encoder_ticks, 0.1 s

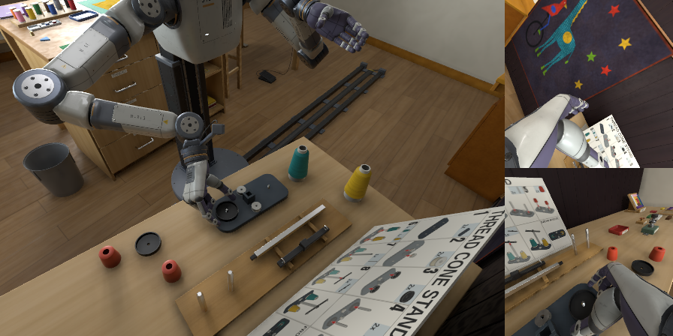R joints 29 73 -54 119 10 -71 146, 535 -404 29, 62 19 -76, 31 -95 1, 53, tips 15 -6 124, 14 79 126, 7 44 64, -10 42 57, -22 41 51. L joints 46 20 -40 134 2 -85 140, 544 23 348, 62 -78 -2, -76 -61 22, 96, tips 15 12 123, 21 -106 124, 4 -106 125, -13 -107 122, -28 -104 102. Torso joints 662. Base. Camera 837 -660 601, -44 53 -73, 76 65 2
2377,2881,1430,3404,2162,1245,3708,53,15,-6,124,14,79,126,7,44,64,-10,42,57,-22,41,51,2573,2274,1591,3574,2070,1078,3638,96,15,12,123,21,-106,124,4,-106,125,-13,-107,122,-28,-104,102,662,0,0,2048

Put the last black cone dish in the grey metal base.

2375,2897,1434,3421,2169,1242,3712,67,15,-11,123,15,98,125,6,44,71,-10,41,60,-22,40,55,2573,2274,1591,3574,2070,1077,3638,96,15,12,123,21,-106,124,4,-106,125,-13,-107,122,-28,-104,102,662,0,0,2048
